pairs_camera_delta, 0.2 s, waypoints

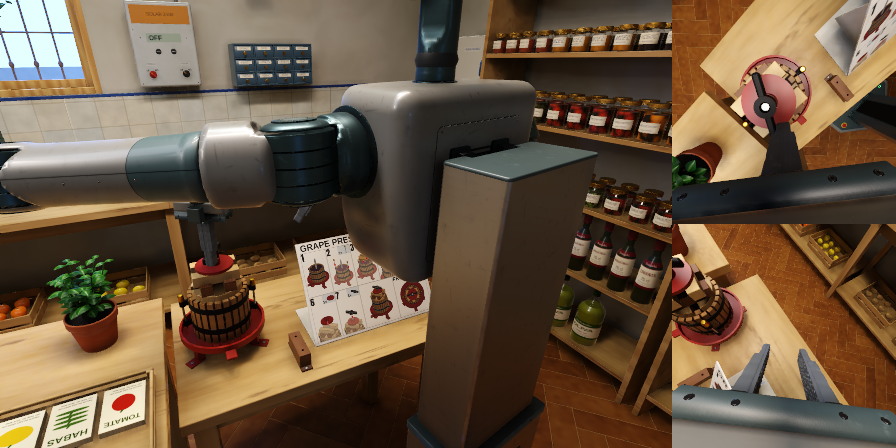R -109 -30 1202, -48 73 48, 28 -39 88, 48. L -316 92 956, 1 91 41, 98 7 -18, 0. Base. Camera 1528, -1 -91 -40

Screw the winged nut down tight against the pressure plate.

R: position x=+0 y=+0 z=+1 | L: position x=-13 y=-17 z=-7 rotation rx=+0.0 ry=-2.3 rz=-1.1 grip=+1 | base forward=+0 left=+0 turn_left=+0.0
